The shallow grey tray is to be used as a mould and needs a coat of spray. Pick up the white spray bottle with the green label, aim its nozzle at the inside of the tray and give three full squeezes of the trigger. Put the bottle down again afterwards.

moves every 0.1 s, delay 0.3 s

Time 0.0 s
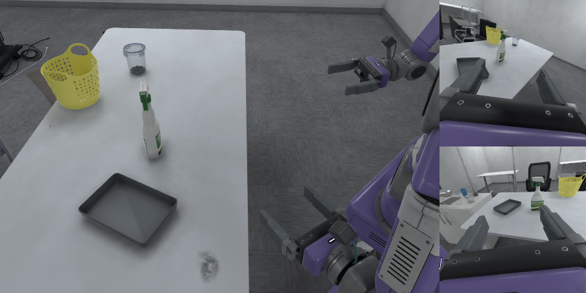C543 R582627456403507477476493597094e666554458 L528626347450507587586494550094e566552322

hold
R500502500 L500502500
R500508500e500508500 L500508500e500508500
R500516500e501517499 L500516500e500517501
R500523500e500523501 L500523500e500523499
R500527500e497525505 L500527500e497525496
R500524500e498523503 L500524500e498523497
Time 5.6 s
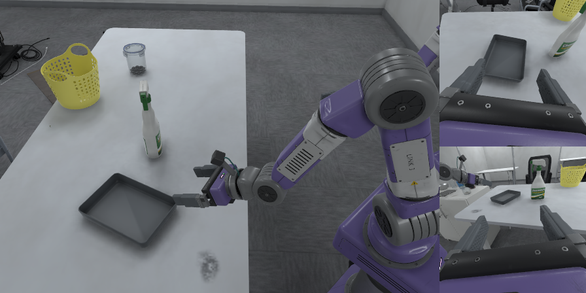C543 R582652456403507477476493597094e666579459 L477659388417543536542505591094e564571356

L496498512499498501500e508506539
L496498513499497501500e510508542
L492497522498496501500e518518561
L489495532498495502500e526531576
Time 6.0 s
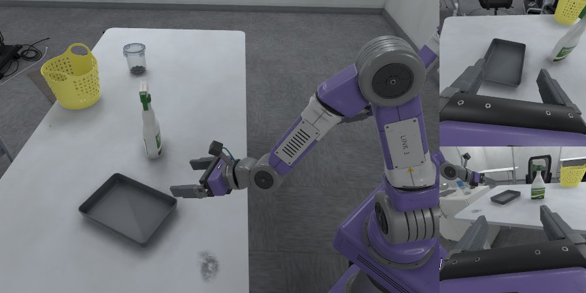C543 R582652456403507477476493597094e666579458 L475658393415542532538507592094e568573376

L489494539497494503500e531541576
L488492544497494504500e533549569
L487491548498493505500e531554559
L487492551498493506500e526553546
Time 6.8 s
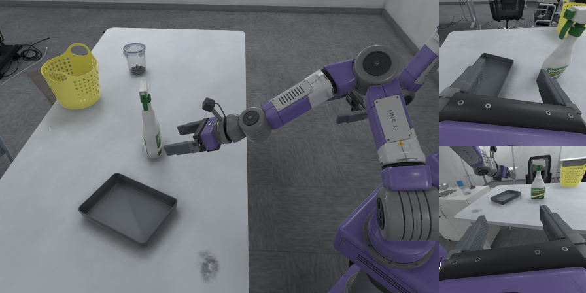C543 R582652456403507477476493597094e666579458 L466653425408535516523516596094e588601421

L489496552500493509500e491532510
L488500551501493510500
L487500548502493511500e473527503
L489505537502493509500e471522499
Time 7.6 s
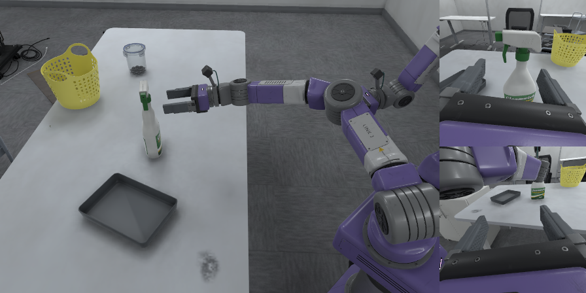C543 R582652456403507477476493597094e666579458 L457652466401510494496516599094e578632432

hold
L489500499
L479500498500501500496e477499493
L472502496e467498489
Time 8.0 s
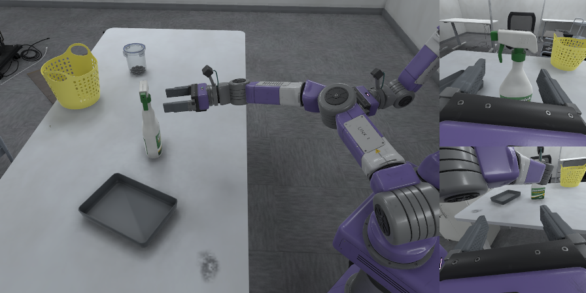C543 R582652456403507477476493597094e666579458 L456652467401509494495515599094e577633432

L470501497500500500494e463502485
L469501497
L470502498
L477503499
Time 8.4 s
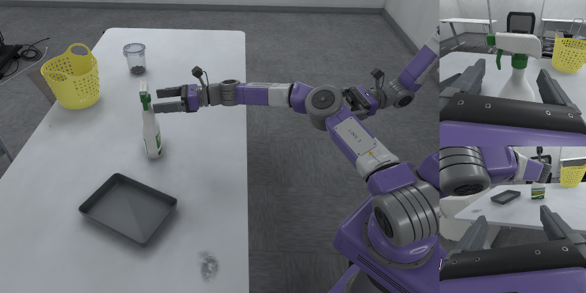C543 R582652456403507477476493597094e666579458 L446652466401509494495515599088e564633427

L484502499
L492500500
hold
hold
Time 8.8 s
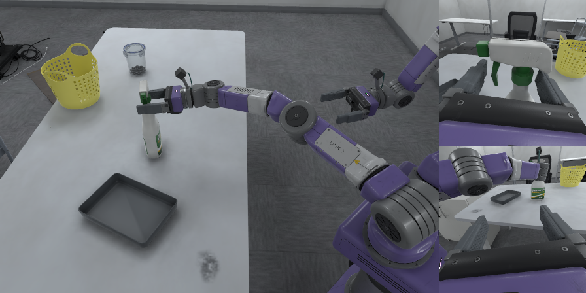C543 R582652456403507477476493597094e666579459 L435653465401509493495515599088e550640420

L500500500500501500476
hold
hold
hold
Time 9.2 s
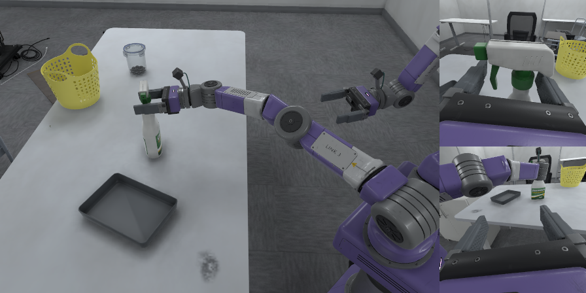C543 R582652456403507477476493597094e666579459 L435653465401509494496515599088e549640419

hold
hold
hold
L500500500499500500497
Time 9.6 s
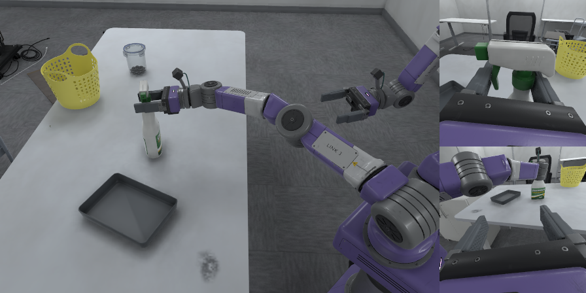C543 R582652456403507477476493597094e666579459 L435653465401509495496515599066e549640419

hold
hold
hold
hold
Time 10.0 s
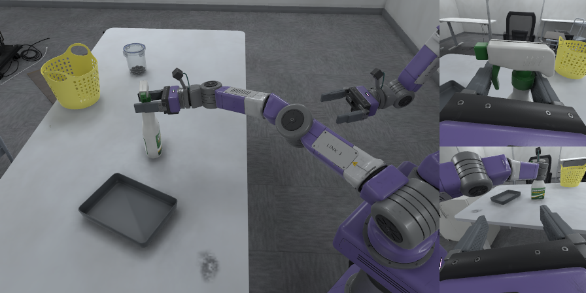C543 R582652456403507477476493597094e666579459 L435653465401509495496515599066e549640419

Le496495497
hold
Le495495496
hold
Le494496496
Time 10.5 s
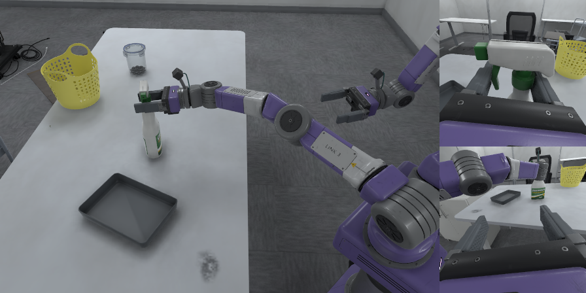C543 R582652456403507477476493597094e666579459 L435653465401509495496515599066e548639419

hold
Le494496495
hold
Le493498495
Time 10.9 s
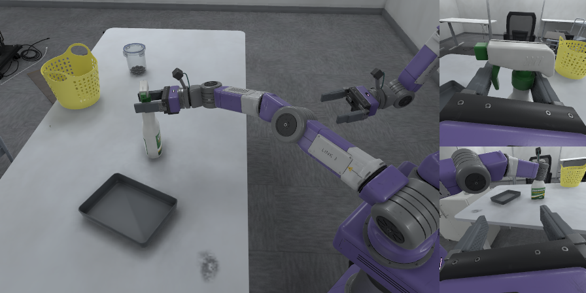C543 R582652456403507477476493597094e666579459 L435653465401509495496515599066e546637417

Le492498493
hold
Le494500496
Le492501494
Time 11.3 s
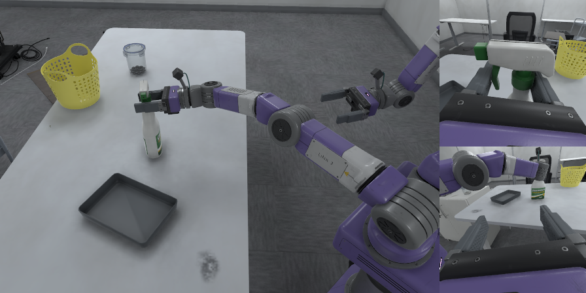C543 R582652456403507477476493597094e666579458 L435653465401509494496515599066e543636414

hold
Le494502495
hold
Le493503495
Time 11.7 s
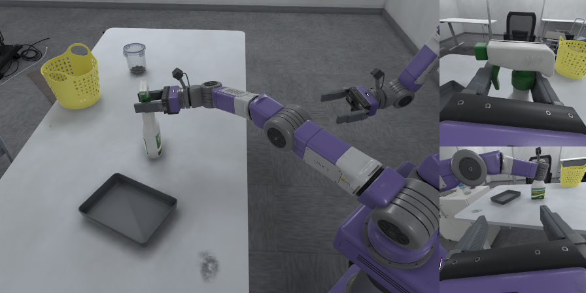C543 R582652456403507477476493597094e666579458 L435653465401509494496515599066e542636413

hold
Le493505495
hold
Le494506496
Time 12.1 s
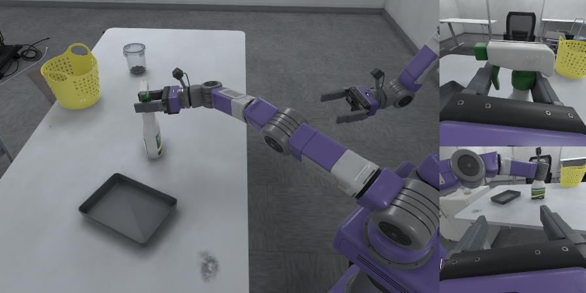C543 R582652456403507477476493597094e666579458 L435653465401509494496515599066e539637411

hold
Le495506496
hold
L500496497501500500500e492501492
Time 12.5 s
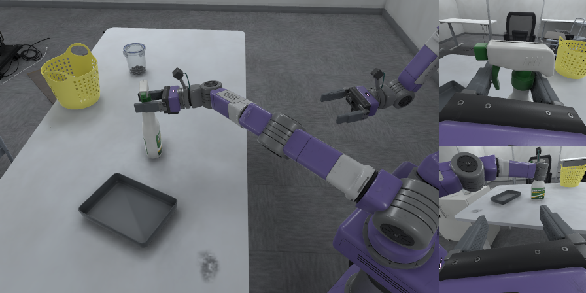C543 R582652456403507477476493597094e666579458 L435653465401509494496515599066e537639409

L501488494503500501500
L504478490505502501500
L510470488507505501500
L515468488508506501500
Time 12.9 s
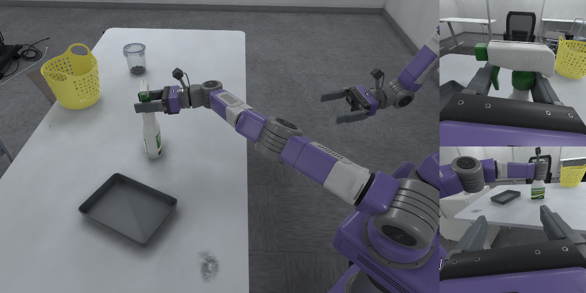C543 R582652457403507477476493597094e666579458 L435652465401509495496513599066e534639405

L519470489508509501500
L523474492508511501500
L527481493507512500500
L529489495507513500500
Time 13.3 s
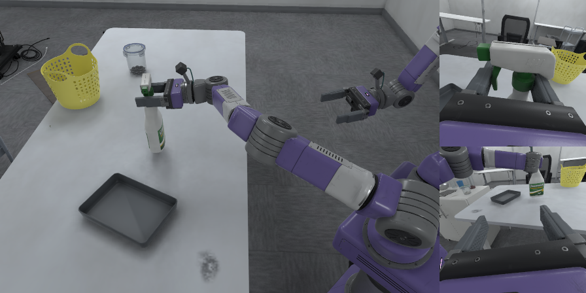C543 R582652457403507477476493597094e666579458 L441640460400508506506503600066e526624387

L529495498506514500500
L530497501505515499500
L531497503504515499500
L531497504504514499500e500492476
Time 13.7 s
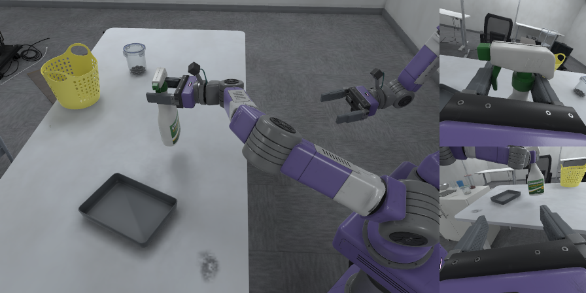C543 R582652456403507477476493597094e666579458 L452636457404506526525494597066e524614371

R492501501501499498500 L530498505504514499500e500494478
R481501504502497495500 L530499505504515499500
R468502507504495490500 L530502506504515498500
R459502511506494487500 L530505506503515498500
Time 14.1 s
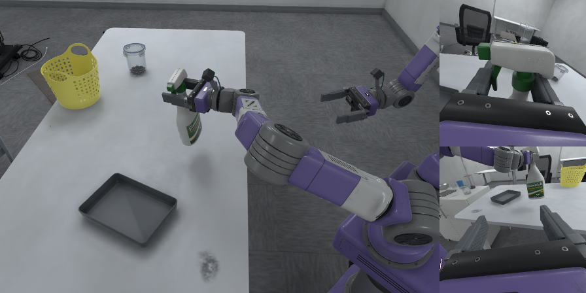C543 R581652457403507477476493597094e666579458 L464636459410506544543490590066e524610363

R454502513506493486500 L529509506503515498500
R454502515506493485500 L528513505504514498500
R455502515507493485500 L526517504505514497500
R456503515507493485500 L524520503505514496500
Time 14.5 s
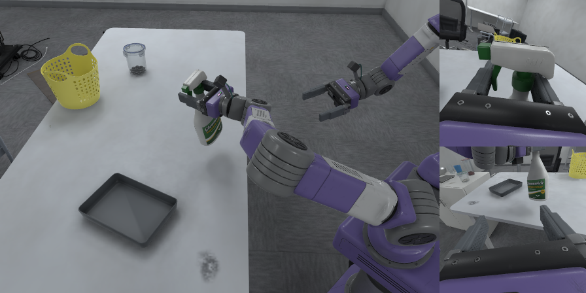C543 R564653461409526469465491593094e658579458 L479639461424506565564486576065e524608353

R458504515507493485500 L518524500506513494500
R460505515507493485500 L513526498507512493500
R463508513506493485500 L502523493508508491500
R465510510506493485500 L493515488510503489500
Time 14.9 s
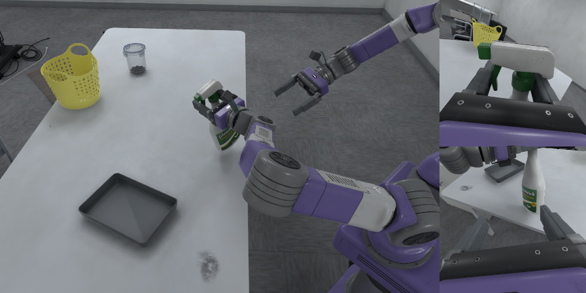C543 R545655468421549462453492588094e643582459 L489648462439505579577477560066e521617346

R468512508507493485500 L489511486510501488500
R470514506507493486500 L490512486510501487500
R470520501505494488500 L491512487509500487500
R470525497504496491500 L492512487509500487500
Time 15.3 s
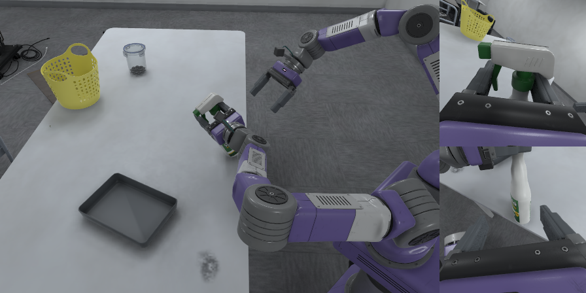C543 R530659473440569460441496581094e623591457 L487655458446502584576459550065e519630337

R476524494503498495500 L494510490508501490500
R485518493 L494506492506500494500
R493509495 L498503496503500496500
R497503499 L500500499501500498500
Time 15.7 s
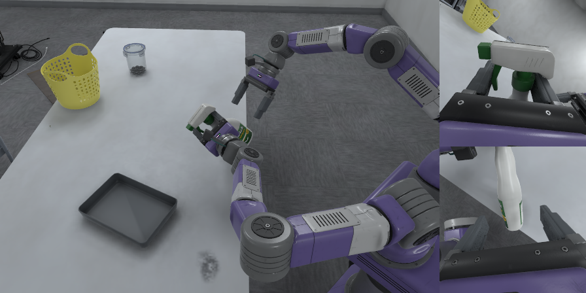C543 R519668472453579460436500576094e609602456 L484660453446501584568442544065e519639332

hold
hold
hold
hold
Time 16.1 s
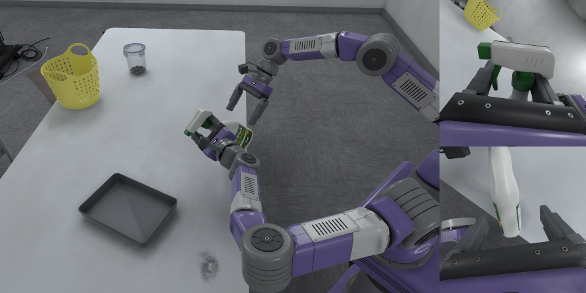C543 R515671471453579461436500576094e604607455 L483661451446500584566438542065e519644329

hold
R501499500
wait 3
R498508493498502499500
R494516487497504497500
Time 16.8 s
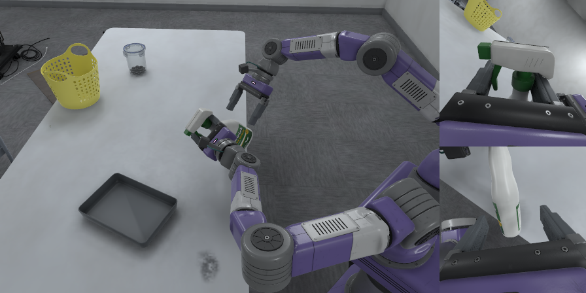C543 R516671471453579461436500577094e605607455 L483661451446500584566438542065e519644329

R491522483497504497500
R489524484498503498500
R487525484 L500499500
R486524486
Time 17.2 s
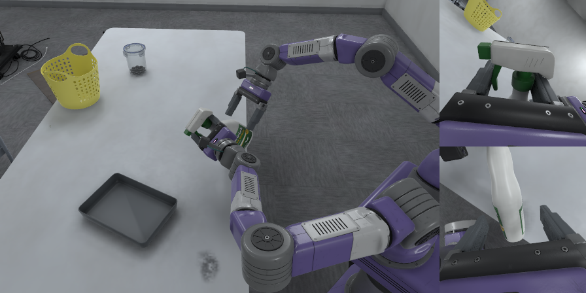C543 R513677466454579460439504579094e602609454 L483661451446500584566438542065e519644329

R489519489
R493513493
R497506496
hold
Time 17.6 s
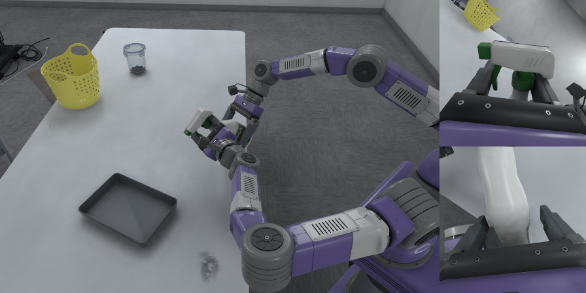C543 R508686461454579460440506580094e598614452 L483661451446500584566438542065e519644329

R500500500
R500500500499500500460
R500500500499500500460
R500499500500500500460
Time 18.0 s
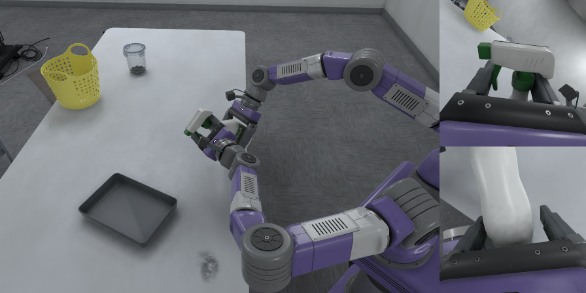C543 R507689460454579460440505580094e597617451 L483661451446500584566438542065e519644329

hold
R501500500500500500464
hold
R500500501
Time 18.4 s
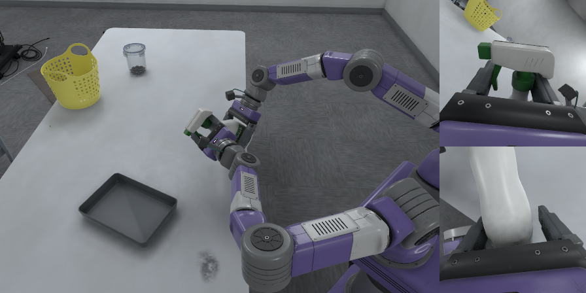C543 R507689460454579459440506580081e597617451 L483661451446500584566438542065e519644329

hold
hold
R500500501500500500490
hold
hold
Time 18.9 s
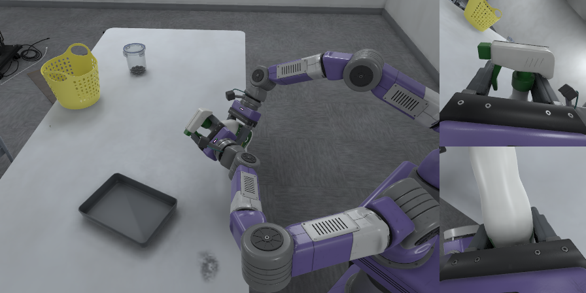C543 R507689460454579459440506580060e597617451 L483661451446500584566438542065e519644329

R500494500 L501493500
R500488500 L501487500
R501485500 L501484500
R501487500 L501487499
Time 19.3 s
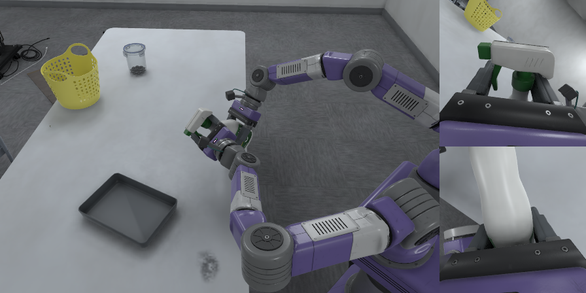C543 R507689460454579459440506580060e597617451 L483661451446500584566438542065e519644329

R500493500 L500492499
hold
hold
L501498500501500499490
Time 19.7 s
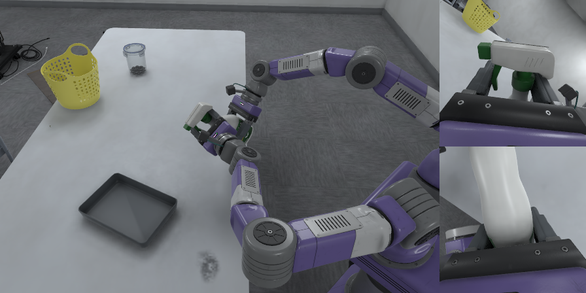C543 R507684460454579459440506580060e598615451 L483656451446500584566438542065e520640329

L501498500501500499490
L500499500501500499490
L499500499500500499490
L499499498500500499490
hold
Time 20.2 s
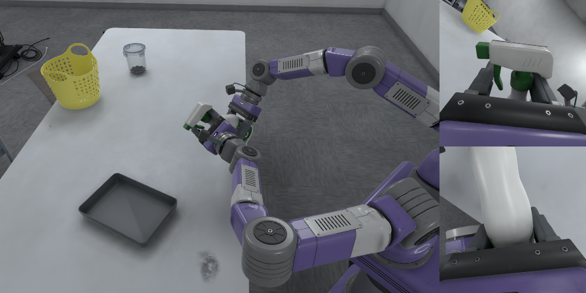C543 R507684460454579459440506580060e597615451 L483655452446500584566438542060e520639329

hold
hold
L499501499501500500510
L499501499501500500509
hold
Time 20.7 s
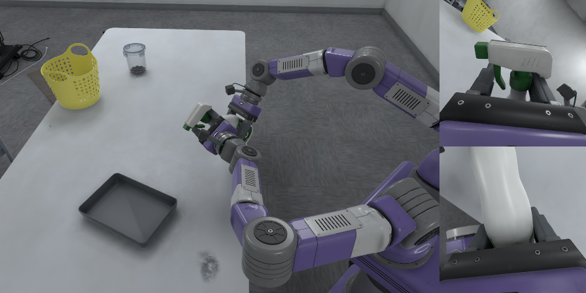C543 R507684459454579459440506580060e597615451 L483655452446500584566438542058e520639329

hold
L501499499500500499486
L500499499
hold
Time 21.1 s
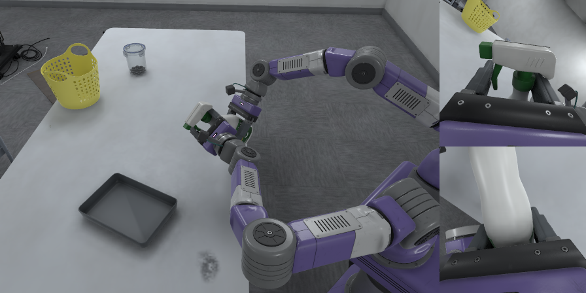C543 R507684460454579459440506580060e597615451 L483656452446500584566438542067e520640329

hold
L499500498500500500493
L499500498500499500504
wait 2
L499500499500500500500
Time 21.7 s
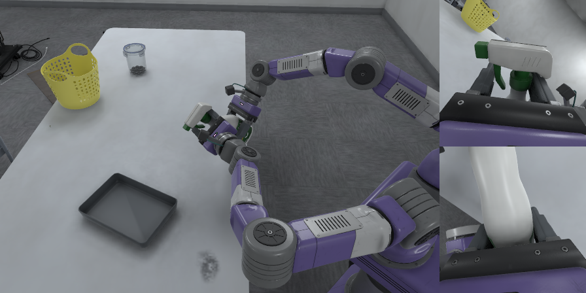C543 R507684459454579459440506579060e597615451 L483656452447500585566437541058e520640329

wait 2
L499499498500500500510
L499499498500500500509
hold
L500499500500500500485
